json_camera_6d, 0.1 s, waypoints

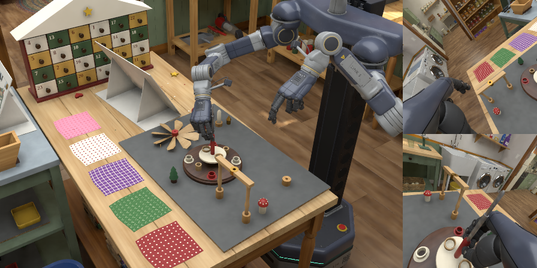R 36 9 1702, 26 87 42, -30 49 -82, 5, tips 15 36 124, 24 60 125, 6 52 124, -10 43 56, -22 42 51. L 263 -67 1409, 0 80 60, 83 -33 44, 96, tips 15 12 123, 24 -105 124, 6 -106 125, -10 -40 66, -22 -39 60. Base. Camera 1166, 0 -80 -60
{"right": {"position": [0.036, 0.009, 1.702], "rotation": [0.920, -0.086, -0.382, -0.295, 0.487, -0.822], "gripper": 0.005, "thumb": [0.015, 0.036, 0.124], "index": [0.024, 0.060, 0.125], "middle": [0.006, 0.052, 0.124], "ring": [-0.010, 0.043, 0.056], "little": [-0.022, 0.042, 0.051]}, "left": {"position": [0.263, -0.067, 1.409], "rotation": [-0.553, -0.498, 0.668, 0.833, -0.332, 0.442], "gripper": 0.096, "thumb": [0.015, 0.012, 0.123], "index": [0.024, -0.105, 0.124], "middle": [0.006, -0.106, 0.125], "ring": [-0.010, -0.040, 0.066], "little": [-0.022, -0.039, 0.060]}, "base": [0.000, 0.000, 0.000]}

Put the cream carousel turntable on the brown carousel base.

{"right": {"position": [0.037, 0.010, 1.703], "rotation": [0.920, -0.092, -0.381, -0.291, 0.490, -0.822], "gripper": 0.000, "thumb": [0.018, 0.047, 0.120], "index": [0.022, 0.051, 0.122], "middle": [0.006, 0.050, 0.123], "ring": [-0.011, 0.043, 0.055], "little": [-0.021, 0.041, 0.051]}, "left": {"position": [0.264, -0.066, 1.408], "rotation": [-0.553, -0.498, 0.668, 0.833, -0.331, 0.443], "gripper": 0.096, "thumb": [0.015, 0.012, 0.123], "index": [0.023, -0.106, 0.124], "middle": [0.006, -0.106, 0.125], "ring": [-0.010, -0.040, 0.066], "little": [-0.021, -0.039, 0.060]}, "base": [0.000, 0.000, 0.000]}
